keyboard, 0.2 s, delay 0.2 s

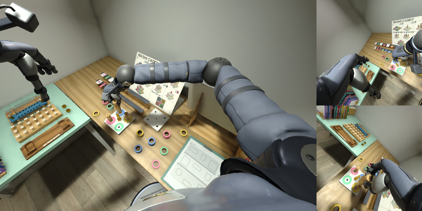R -210 475 388, 0 100 -1, -88 0 48, 16, tips 15 31 124, 24 63 125, 6 62 125, -10 43 56, -22 42 51. L -308 233 264, 0 100 0, 34 0 -94, 96, tips 15 12 123, 21 -106 124, 4 -106 125, -13 -107 122, -28 -104 102. Base. Head -20 52. Camera 729, 0 79 61, 100 0 0

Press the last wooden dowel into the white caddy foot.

R> a8 f26 s4 x15
